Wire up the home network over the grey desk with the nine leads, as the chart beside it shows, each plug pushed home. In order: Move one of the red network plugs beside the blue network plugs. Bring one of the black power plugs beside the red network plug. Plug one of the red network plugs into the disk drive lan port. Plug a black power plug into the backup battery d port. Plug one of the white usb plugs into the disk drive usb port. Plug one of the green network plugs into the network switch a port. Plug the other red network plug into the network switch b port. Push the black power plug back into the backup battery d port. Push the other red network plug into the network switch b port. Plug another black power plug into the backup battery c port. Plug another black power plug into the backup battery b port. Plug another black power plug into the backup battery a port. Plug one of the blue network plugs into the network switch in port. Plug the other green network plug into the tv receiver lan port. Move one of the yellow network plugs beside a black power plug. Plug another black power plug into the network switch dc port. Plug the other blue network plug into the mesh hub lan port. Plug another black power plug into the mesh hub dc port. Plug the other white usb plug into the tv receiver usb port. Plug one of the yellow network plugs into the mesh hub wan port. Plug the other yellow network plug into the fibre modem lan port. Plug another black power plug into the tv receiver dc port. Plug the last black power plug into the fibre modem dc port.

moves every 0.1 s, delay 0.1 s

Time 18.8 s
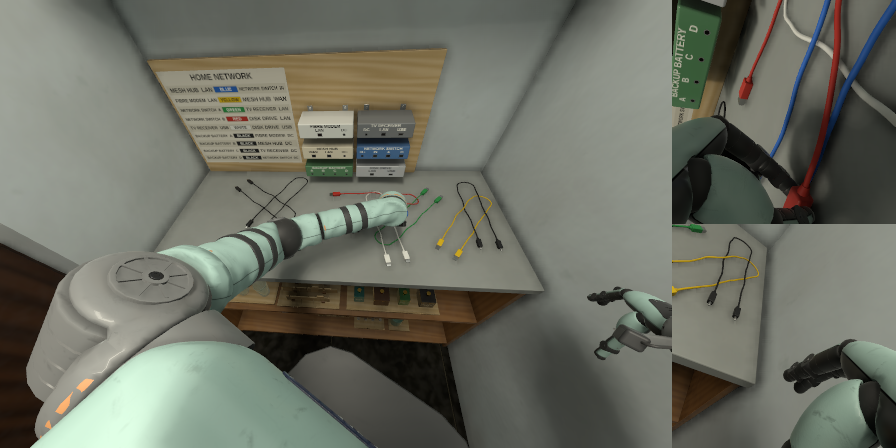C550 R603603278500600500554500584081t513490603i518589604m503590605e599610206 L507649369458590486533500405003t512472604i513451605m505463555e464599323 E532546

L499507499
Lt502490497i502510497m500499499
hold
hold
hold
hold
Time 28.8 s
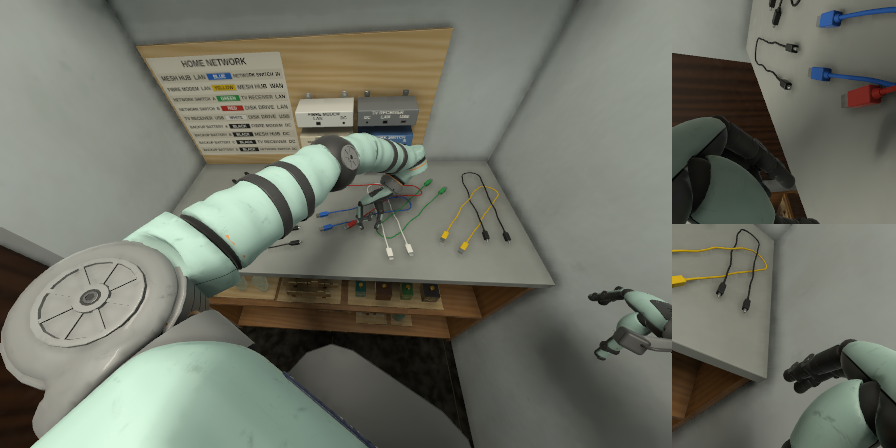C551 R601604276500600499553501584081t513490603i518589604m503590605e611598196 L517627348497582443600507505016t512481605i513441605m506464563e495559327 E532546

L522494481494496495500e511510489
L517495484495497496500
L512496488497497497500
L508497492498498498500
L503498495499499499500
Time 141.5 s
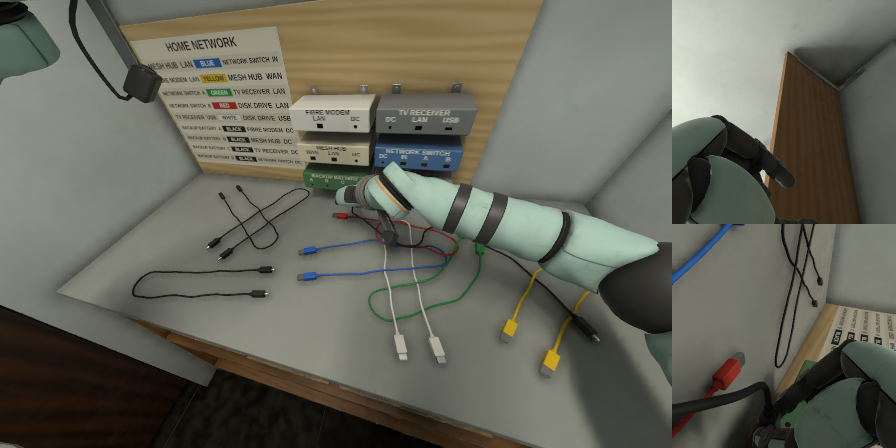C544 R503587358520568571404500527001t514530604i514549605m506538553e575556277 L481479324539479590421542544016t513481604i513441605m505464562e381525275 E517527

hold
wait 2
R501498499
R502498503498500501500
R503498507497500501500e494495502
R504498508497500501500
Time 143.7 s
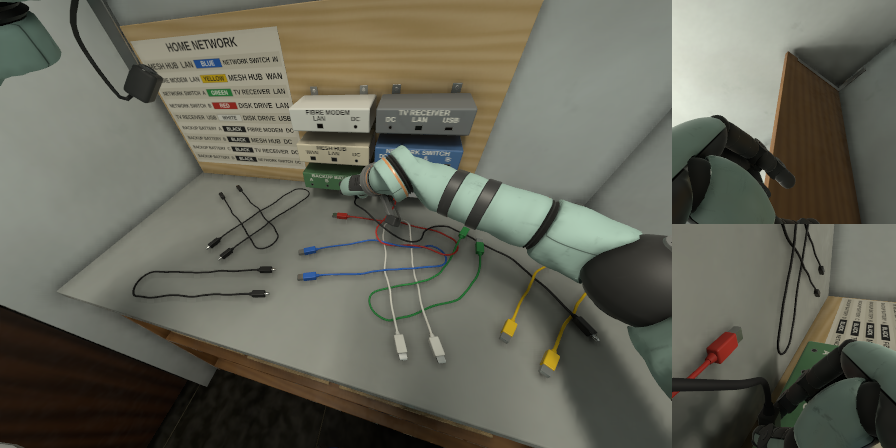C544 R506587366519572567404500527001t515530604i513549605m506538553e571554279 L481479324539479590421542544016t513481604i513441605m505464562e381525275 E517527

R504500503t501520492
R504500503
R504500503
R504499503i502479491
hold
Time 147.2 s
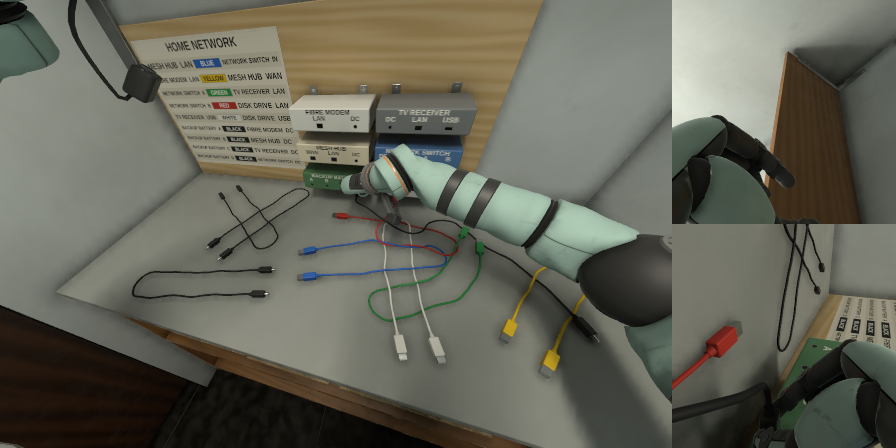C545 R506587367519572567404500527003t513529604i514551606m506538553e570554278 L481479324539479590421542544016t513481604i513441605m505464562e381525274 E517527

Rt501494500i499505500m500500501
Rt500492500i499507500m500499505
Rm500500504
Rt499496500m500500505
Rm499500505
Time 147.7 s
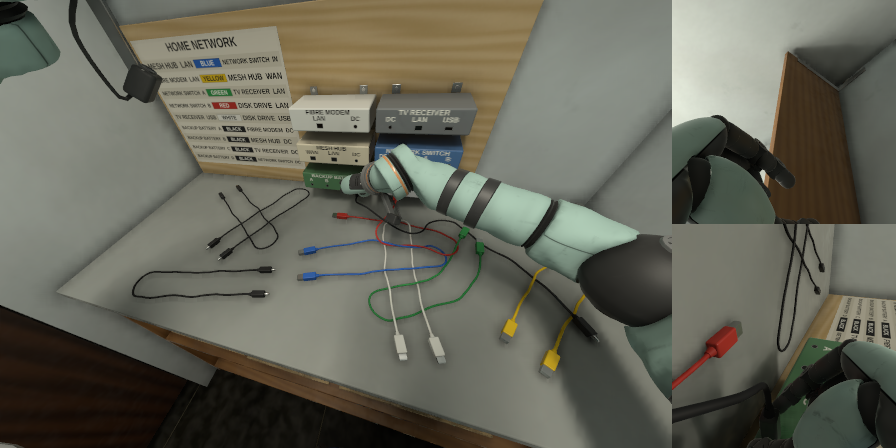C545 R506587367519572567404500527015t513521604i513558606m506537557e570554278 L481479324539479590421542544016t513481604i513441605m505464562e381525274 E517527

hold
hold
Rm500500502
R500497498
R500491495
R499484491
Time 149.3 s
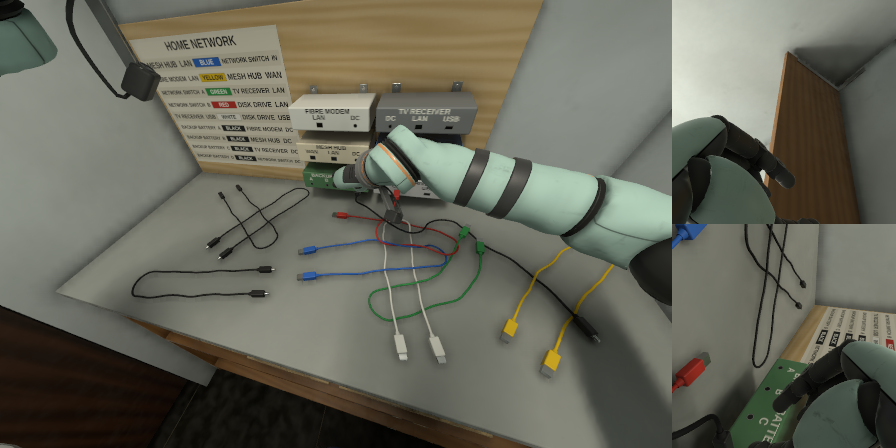C545 R503575355518572567403500526016t513520604i513559606m505537563e576546277 L480479324539479590421542544016t513481604i513441605m505464562e381525274 E517527

R507499487498483500500
R508499484498478500500
R509499482497475501500
R510499481497474500500
R510499480498473500500
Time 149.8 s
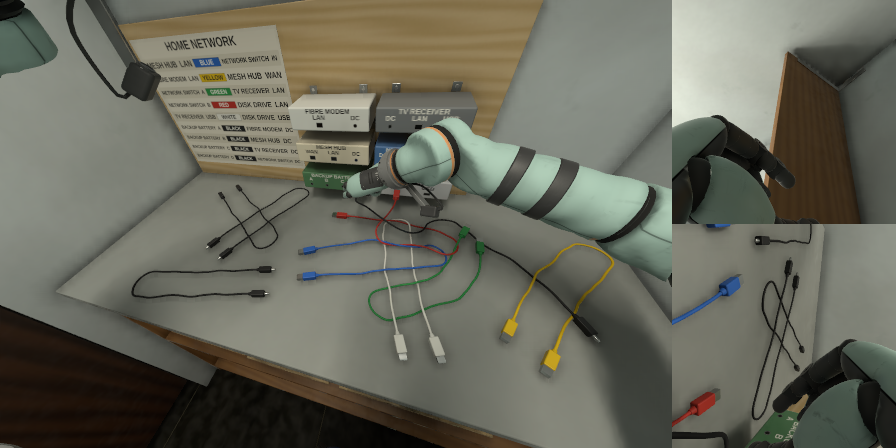C545 R506576348492574566401501488016t513519604i513559606m505537563e584549274 L481479324539479590421542544016t513481604i513441605m505464562e381525274 E517527

R510498479497473500500
R510498478497472499500
R511498479498472499500
R510499479497473499500
R510499479497473498500
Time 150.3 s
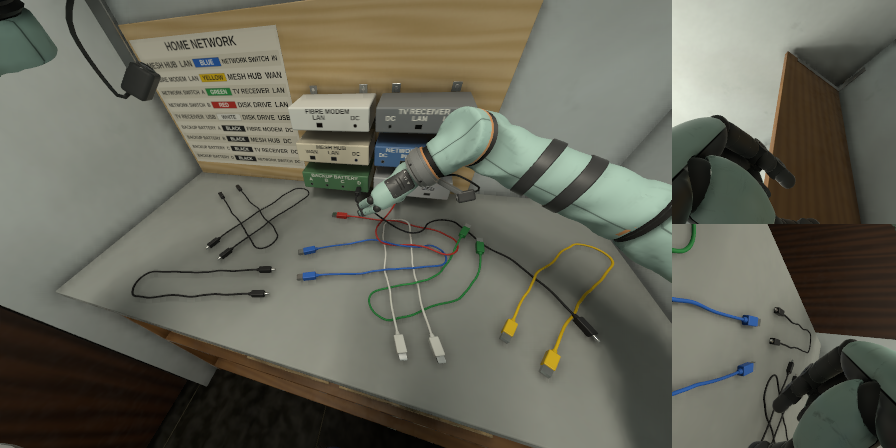C545 R510576336462577551420501440016t513519604i513559606m505537563e588551272 L480479324539479590421542544016t513481604i513441605m505464562e380525274 E517527

R510499479498473498500
R509498478498473498500
R509499478498472498500
R509499479498472497500
R509498479499473497500
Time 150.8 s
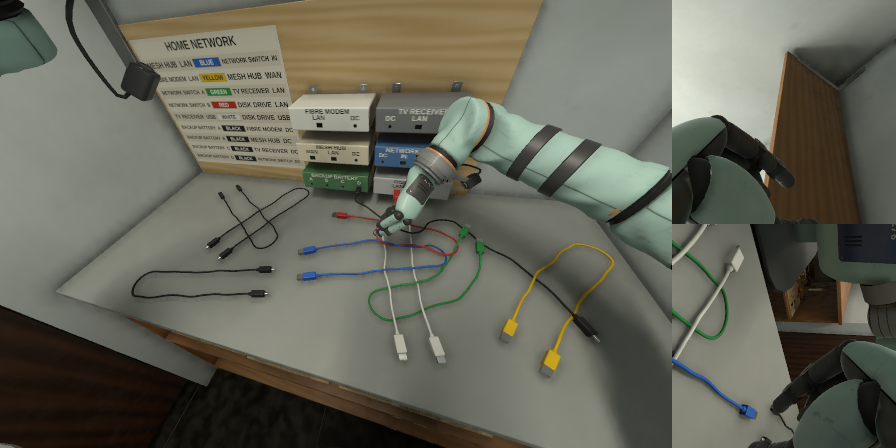C545 R515576324444580524461500408016t513519604i513559606m505537563e584547274 L480479324539479590421542544016t513481604i513441605m505464562e380525274 E517527

R509498479499473497500
R509498478499473497500
R508499478499473497500
R508499478500473497500
R508499478500473497500
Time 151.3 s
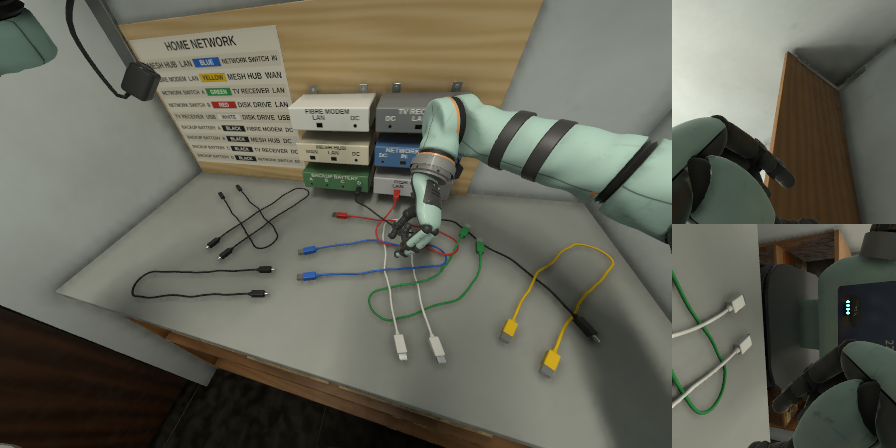C545 R519576312443582494512500401016t513519604i513559606m505537563e577538276 L480479324539479590421542544016t513481604i513441605m505464562e381525274 E517527

R508499478501473497500
R507499478501473497500
R507499478501472496500
R507499478501472497500
R508498477502473498500e488474495
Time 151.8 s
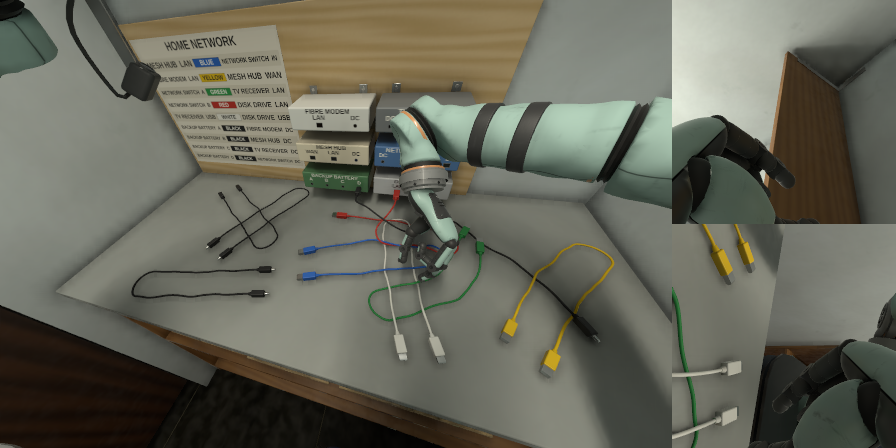C545 R524576300457585469560500420016t513519604i513559606m505537563e571527276 L481479324539479590421542544016t513481604i513441605m505464562e381525274 E517527

R508499477502473498500e489474493
R507500478502474498500
R506502480502474498500
R505506482502473498500
R504508484502473499500
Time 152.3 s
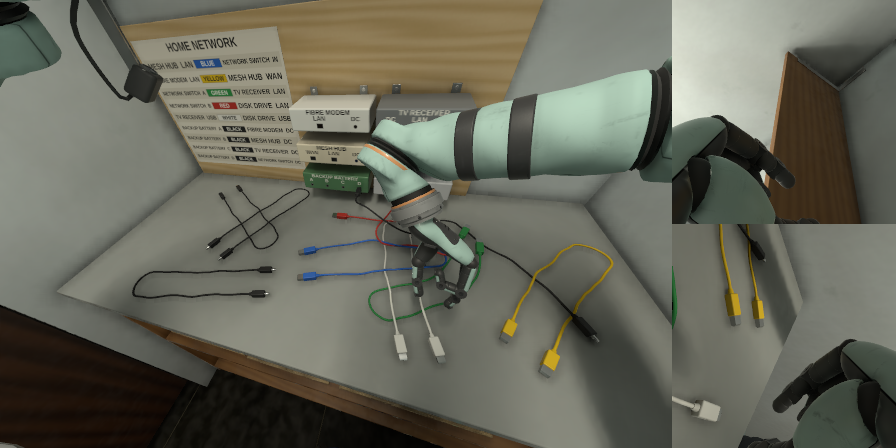C544 R528578289480587456592500460016t513519604i513559606m505537563e567515272 L481479324539479590421542544016t513481604i513441605m505464562e381525275 E517527

R504510486503474500500
R504513487503474500500
R503517487502476500500
R502519489502481500500
R502520494501489500500
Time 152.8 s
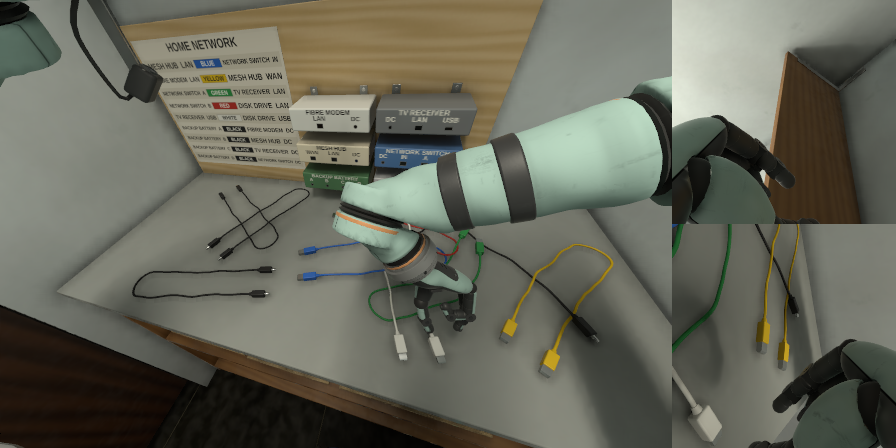C544 R530586282503590456600500508016t513519604i513559606m505537563e565513272 L481479324539479590421542544016t513481604i513441605m505464562e381525275 E517527

R501518498
R501510498
hold
hold
R500498499
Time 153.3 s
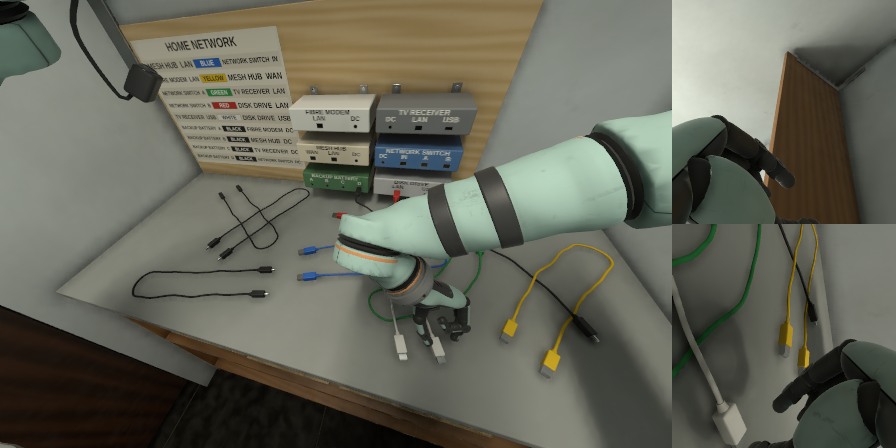C545 R531593281506590456599500514016t513519604i513559606m505537563e565517274 L481479324539479590421542544016t513481604i513441605m505464562e381525275 E517527

R500500499
R501505500501502500500
R502510501501504500500
R501514500500504500500
R501515500500503500500e502518506
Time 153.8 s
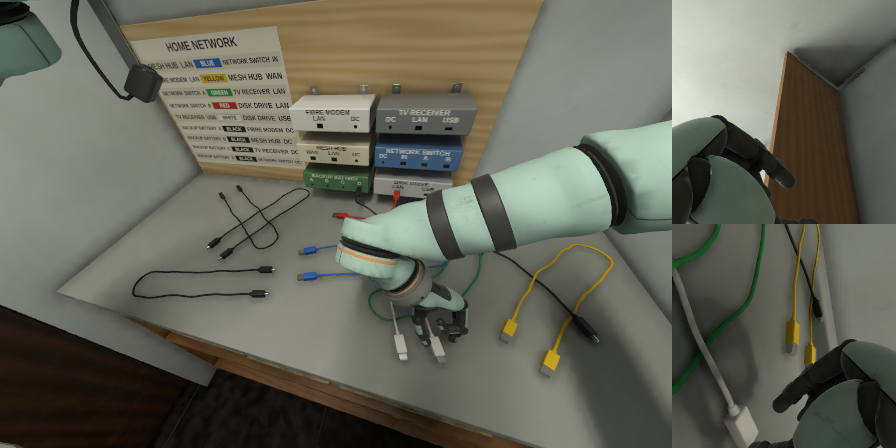C544 R531596282504590456599500510016t513519604i513559606m505537563e565519275 L481479324539479590421542544016t513481604i513441605m505464562e381525275 E517527

R501512500501502500500
R501508499
R500503498
R500500498
Ri500500499
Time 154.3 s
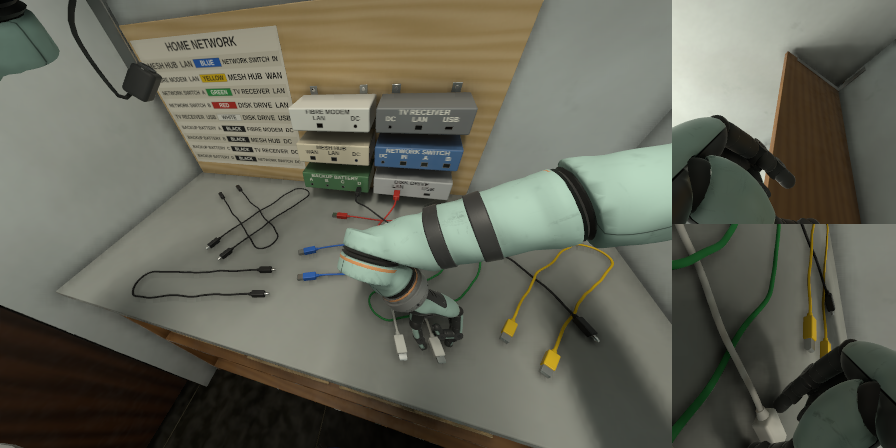C545 R531601282504590457600500508016t513520604i513560606m505537563e566525276 L481479324539479590421542544016t513481604i513441605m505464562e381525275 E517527

hold
Rt500503500i500495500
R502501498t500505500i500496500
R502502497499500501500i500496500
Rt501505500i501494500
Rt501504500
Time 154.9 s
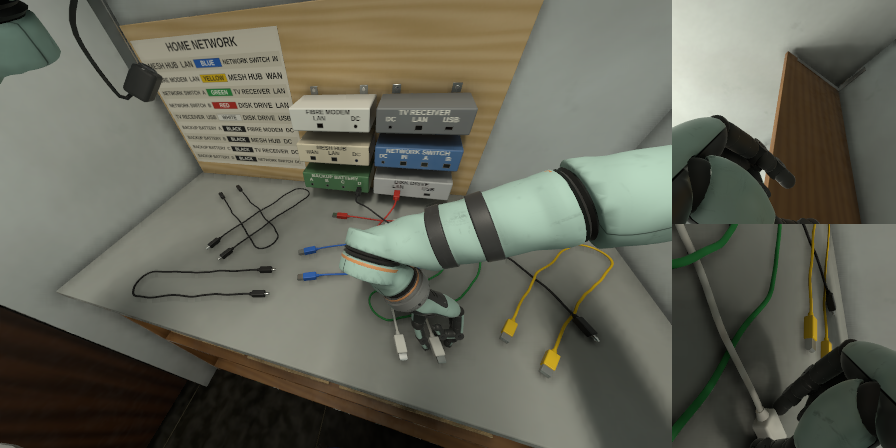C544 R531601282503590456600500508011t512523604i512557605m505537563e566525276 L481479324539479590421542544016t513481604i513441605m505464562e381525275 E517527

Rt501504500
Rt501504500i501493500
Rt500504500i501492500
R500501498t500504500i501491499
R500493497t500501499i501493498
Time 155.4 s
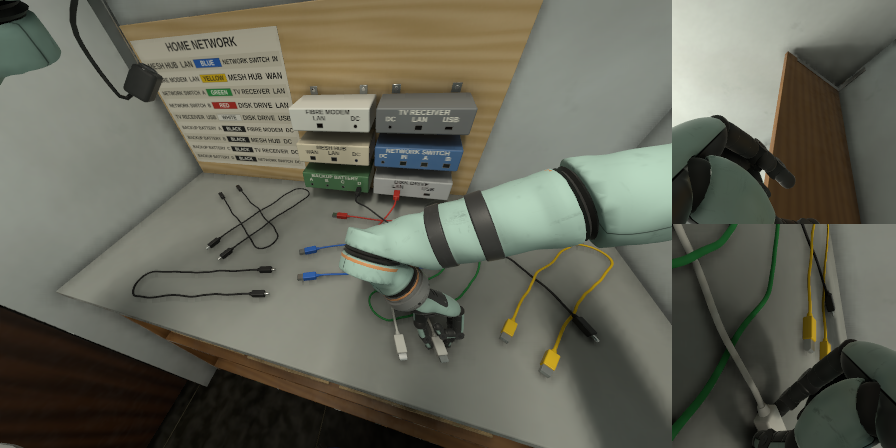C544 R531601282503590456600500508005t513528605i512555607m505537563e566525276 L481479324539479590421542544016t513481604i513441605m505464562e381525275 E517527

R499482498500502501500t501505498i502489497m500500499
R496471502500507500500t501510497i502490497m500500497
R491465505500514500500t501507498i501494498
R485464508500520500500m500500497
R481468510500524500500t501507498m500500497
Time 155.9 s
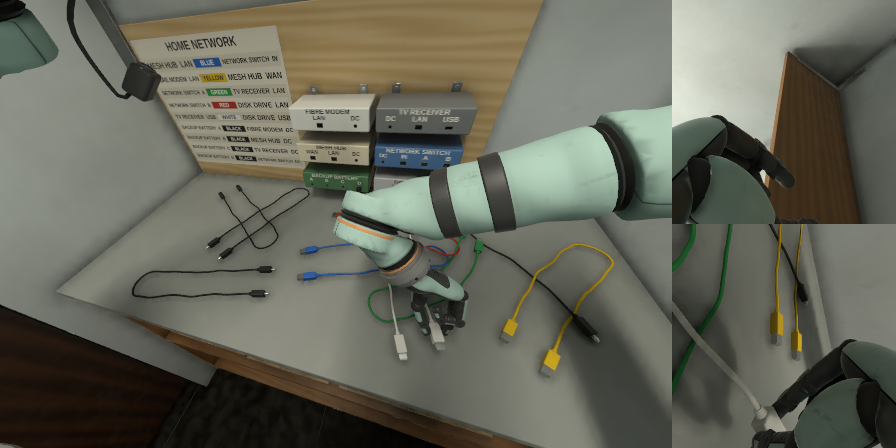C545 R528588284496590456600500492004t513527605i513552606m505537560e565518274 L481479324539479590421542544016t513481604i513441605m505464562e381525275 E517527

R478474512500526500500t501508498i501492498
R476479514499527500500t500509497i501491497m500500497
R473487515500527500500t500510497i501490497
R471496515500526500500t501511497i502489497m500500497
R472505515500526501500t501512496i502488496
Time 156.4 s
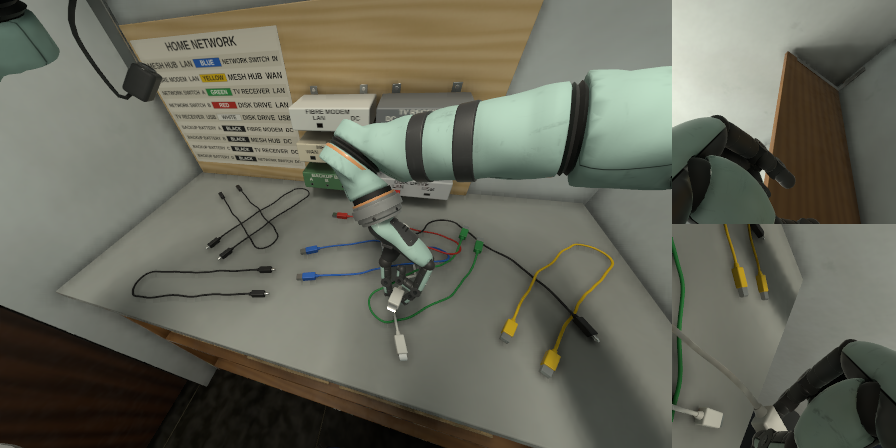C545 R513577292476590463583499445004t513528604i513552606m505537556e558518275 L481479324539479590421542544016t513481604i513441605m505464562e381525275 E517527

R474512514501527501500m500500498
R477521511501527500500m500501498
R480528509500527500500t501511497e503544508
R483530508500526501500
R485529506501523501500
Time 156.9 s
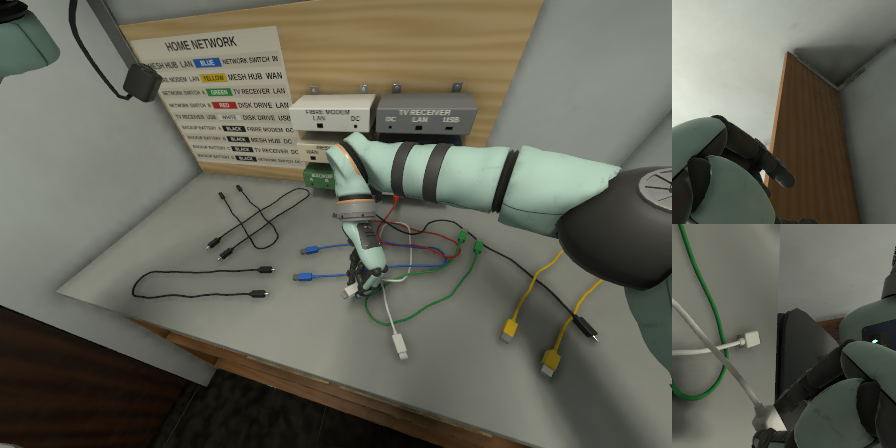C545 R499588300461590479545499411004t513528604i513551606m505538553e555536280 L481479324539479590421542544016t513481604i513441605m505464562e381525275 E517527

R490526503501515501500
R496522501501508501500
R499517499
R500512498t500508498i501492498
Rt500505499i501494499m500500501
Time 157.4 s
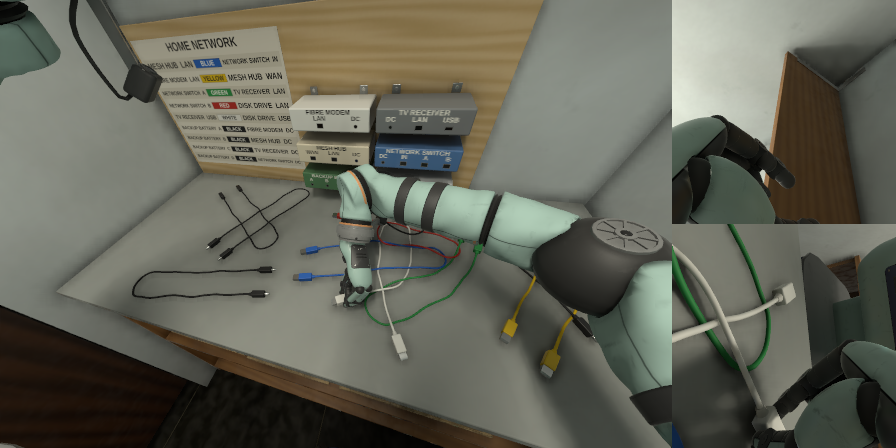C544 R495601302457590488526500404004t513528605i513551606m505538553e557549280 L481479324539479590421542544016t513481604i513441605m505464562e381525275 E517527

R501501499m500499502
Rt501508497i501493498
Rt501510497i501492498
Rt501511497i501491497m500500499
Rt501511497i501490497
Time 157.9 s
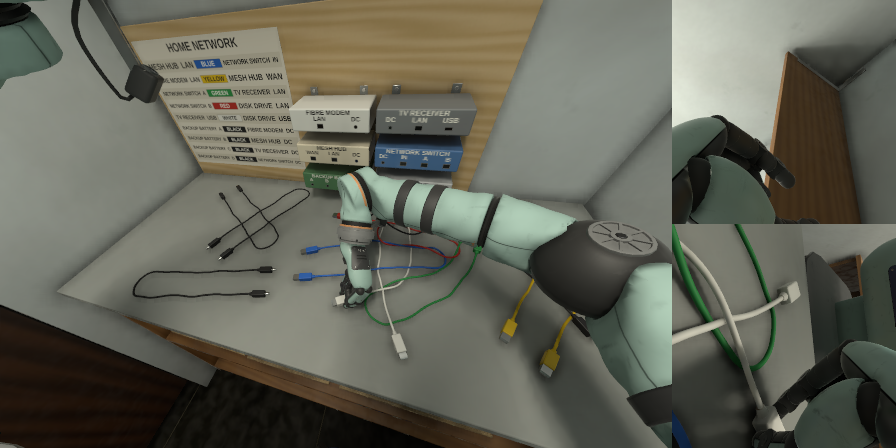C544 R495601303457589488526500404004t513528604i513552606m505537555e557550281 L481479324539479590421542544016t513481604i513441605m505464562e381525275 E517527

Rt501512496i502488496
Rt501507498i501493498
Rt500501500i500499500m500500501
Rt500499500i500501500
Rt500498500i500502500
Rt500498500i499503500
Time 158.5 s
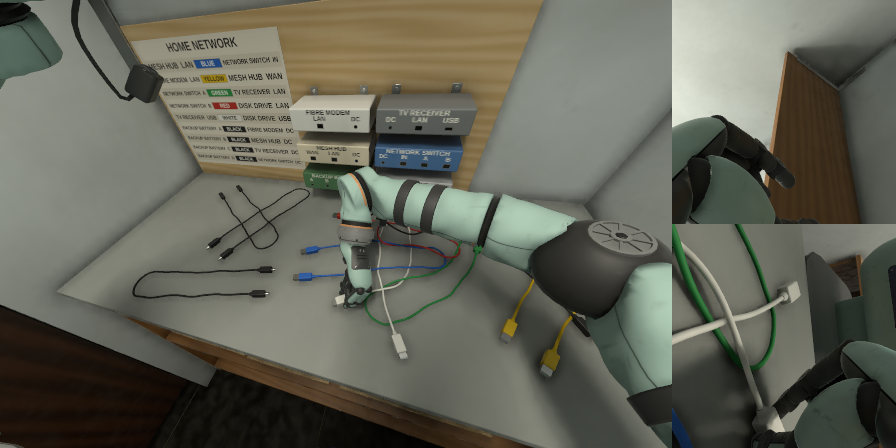C544 R495601303457589488526500404006t513526605i513552606m505537554e557550281 L481479324539479590421542544016t513481604i513441605m505464562e381525275 E517527

Rt500497500i499504500
Rt501492500i500510500m500500502
Rt501491500i500511500
Rt501491500i500510500m500498504
Rt501493500m500498504
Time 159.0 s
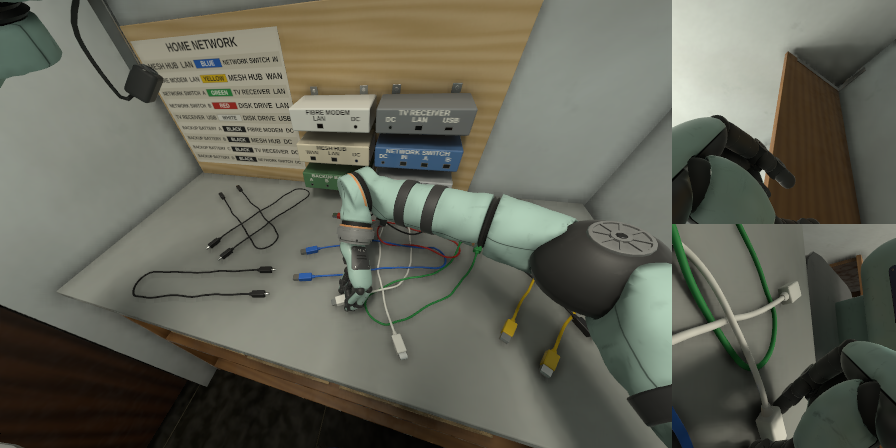C544 R495601303457589488526500404016t512520604i513559605m505537556e557550281 L481479324539479590421542544016t513481604i513441605m505464562e381525275 E517527

R500496498t501495500m500500505
R500487498t501499500i500502500
R501480498t500505500i500497500
R501479498t500510499i501491499m500500499
R501483498t500503500i500497500m500500501
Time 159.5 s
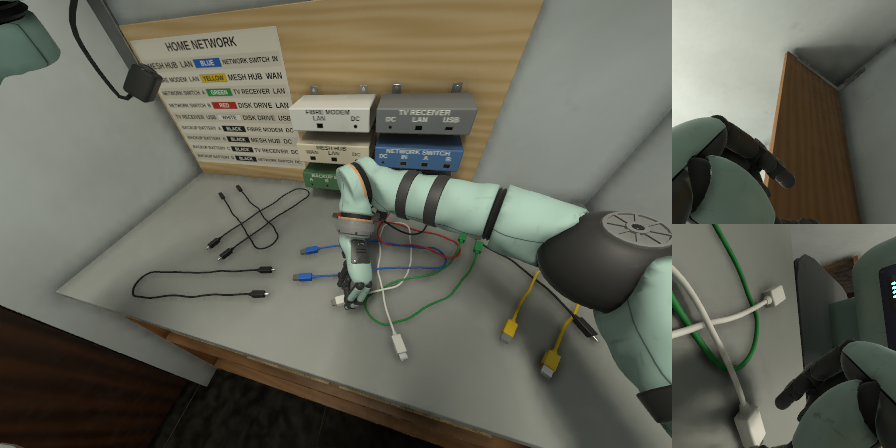C545 R495596302457590488526500404019t513518604i513561605m505536562e557547280 L481479324539479590421542544016t513481604i513441605m505464562e381525275 E517527

R501491498t500502500i500497500m500500501
Rt500498501i500502501
Ri500501500
hold
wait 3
R501499498
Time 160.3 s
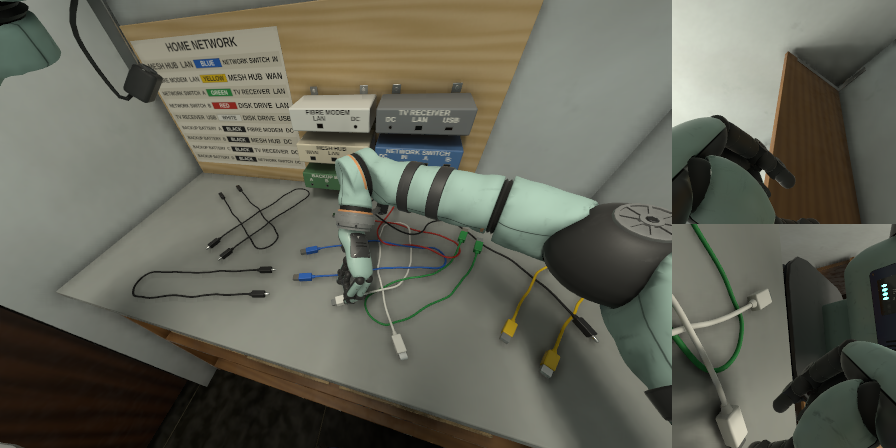C544 R495593302457590488527500404016t513520605i513559605m505536562e557545280 L481479324539479590421542544016t513481604i513441605m505464562e381525275 E517527

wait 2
R500490498
R500480498
R501472498
R501467498
R500471498
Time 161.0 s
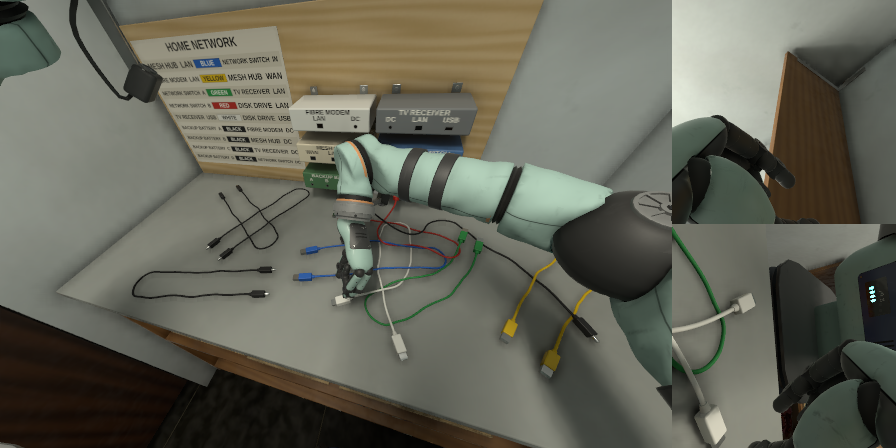C545 R495586302457590488527500404016t513520605i513559605m505536562e558541280 L481479324539479590421542544016t513481604i513441605m505464562e381525275 E517527

R500480498
R501490498
hold
hold
hold
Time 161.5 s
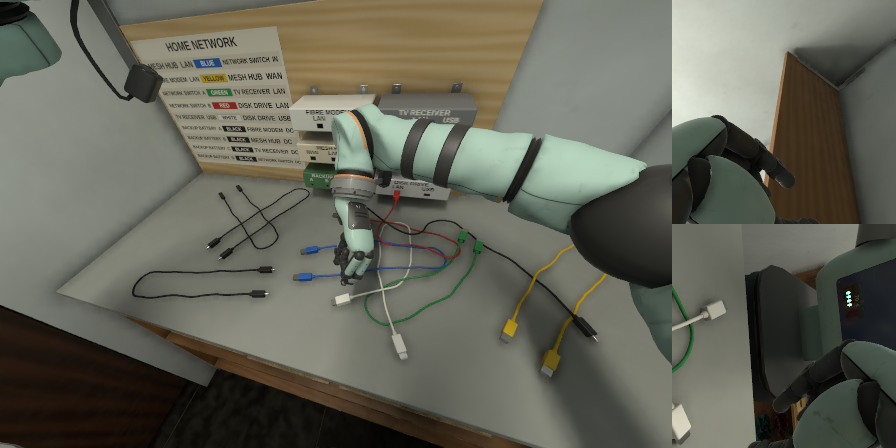C544 R495577302457590488527500404016t513520605i513559605m505536562e557535279 L481479324539479590421542544016t513481604i513441605m505464562e381525275 E517527

B500503495
B499513481
B497526464
B497536451
B497541445
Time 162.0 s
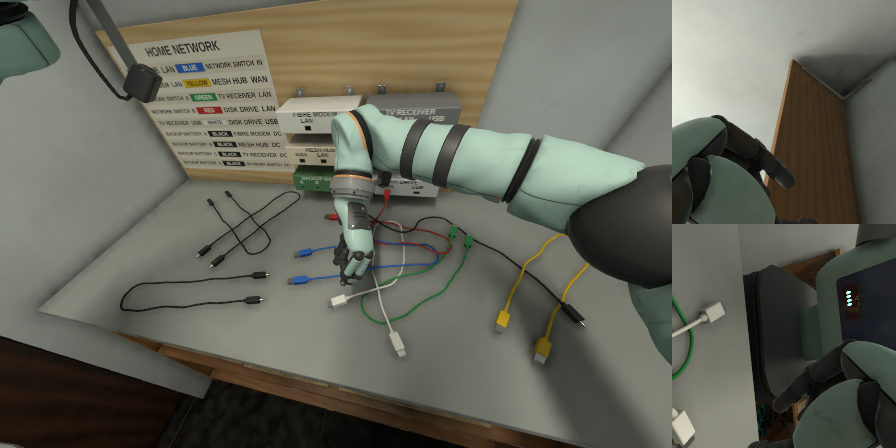C544 R494577302457589488527500404016t513520605i513559605m505536562e556535281 L481479324539480590420542544016t513481604i513441605m505464562e380525272 E517527

B497540445
B497533453
B498523468
B499510487
hold
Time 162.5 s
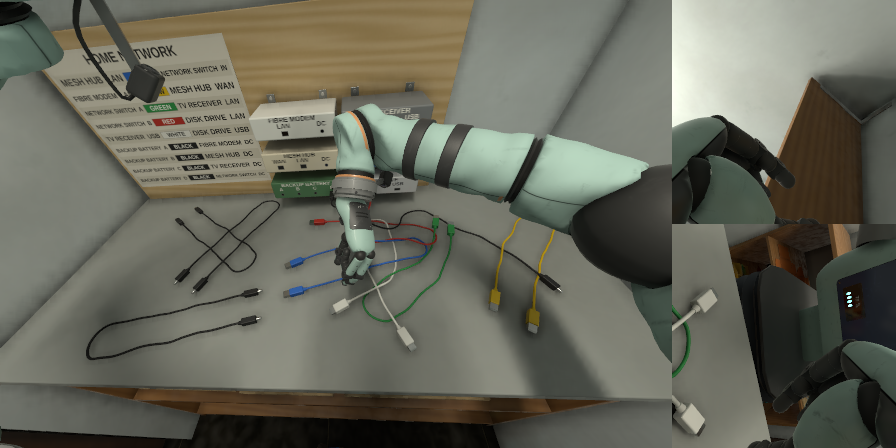C545 R496577302457590488526500404016t513520605i513559605m505536562e559535279 L481480324539479590421542544016t513481604i513441605m505464562e382525274 E517527

R502498497
hold
hold
hold
hold
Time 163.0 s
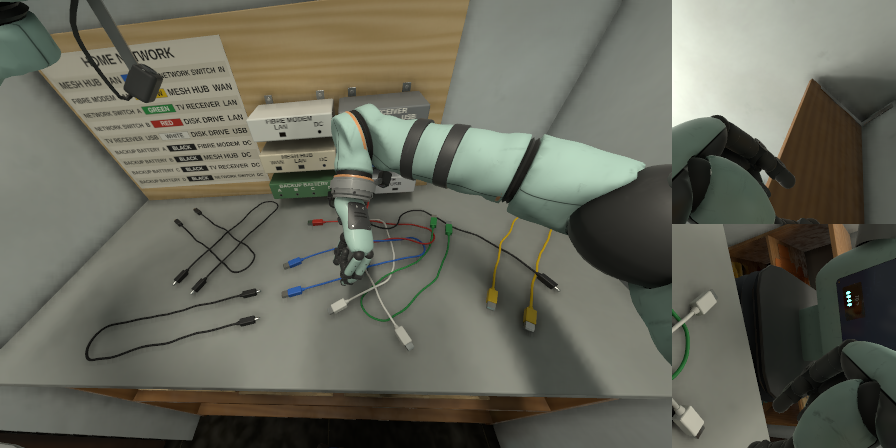C544 R495577302457590488527500404016t513520605i513559605m505536562e557535280 L481479324539479590421542544016t513481604i513441605m505464562e381525275 E517527

hold
R501498496499500504500
R500500494498500509500
R500508492496499515500
R500517492495499519500
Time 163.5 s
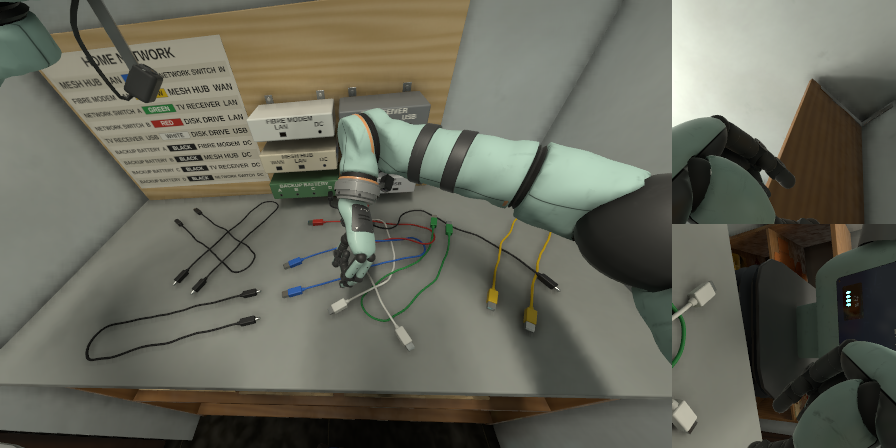C544 R494578301449585486527500404016t513520605i513559605m505536562e560538280 L481479324539479590421542544016t513481604i513441605m505464562e381525275 E517527

R501526494495500518500
R502531496496500515500
R501527497498500508500
R500518498499500502500 L500498498
R500508498
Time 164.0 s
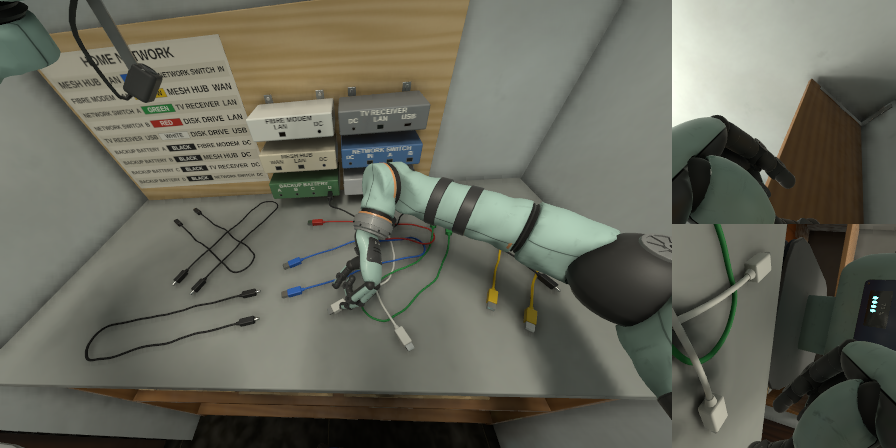C545 R494591299430568480527500404016t513520605i513559605m505536562e567554279 L481479324539479590421542544016t513481604i513441605m505464562e380525274 E517527

hold
R501499499
hold
R501499499500499500500
R500498499501495499500
R499497500502491497500
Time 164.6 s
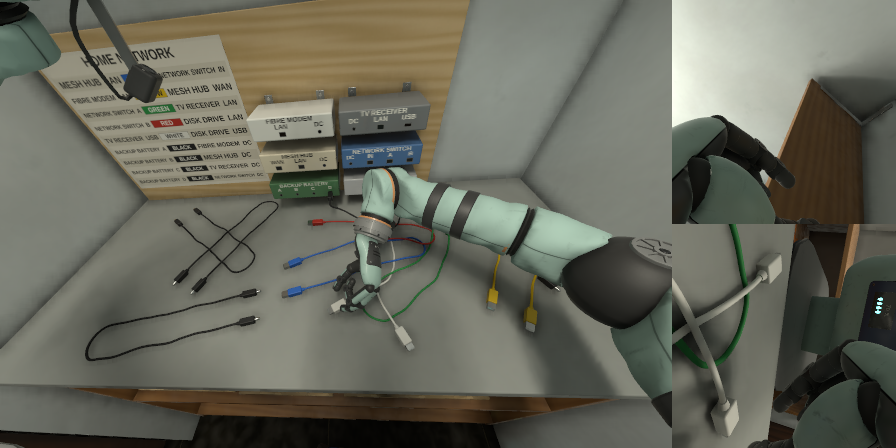C544 R494593299430568479528500404016t513520605i513559605m505536562e566555279 L481479324539479590421542544016t513481604i513441605m505464562e381525275 E517527

R499497501501490497500
R500497501501491498500
R500497499501494498500
R501498498501498499500
hold
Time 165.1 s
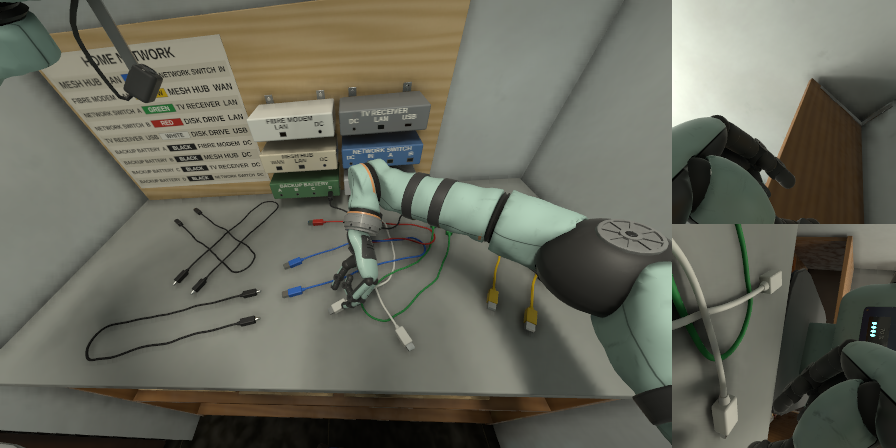C545 R494593300437572470543500410016t513520605i513559605m505536562e557550280 L481479324539479590421542544016t513481604i513441605m505464562e381525275 E517527

hold
R500509498500501500500
R500519498
R501519498500501500500
R501514498
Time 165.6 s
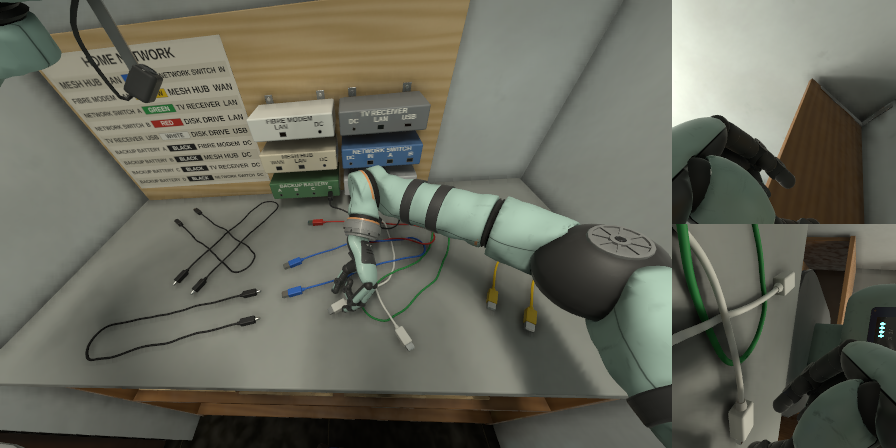C544 R494597300437572471542500409016t513520605i513559605m505536562e557552280 L481479324539479590421542544016t513481604i513441605m505464562e381525275 E517527

R501507497
R501501498
hold
hold
hold
